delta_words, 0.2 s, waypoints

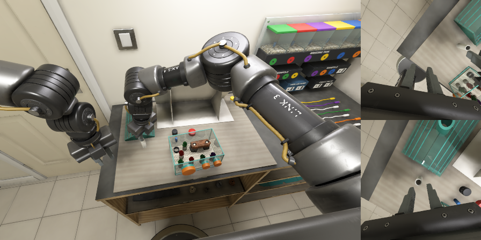R -157 536 383, -14 99 10, 57 0 82, 29. L -250 470 239, 0 100 0, 79 0 61, 26. Base. Head -9 49. Camera 1464, 0 75 66, 100 0 0

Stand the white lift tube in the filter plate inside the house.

R left 9 down 8 away 1 ccw 1 L right 1 tipaway 0 B500500500
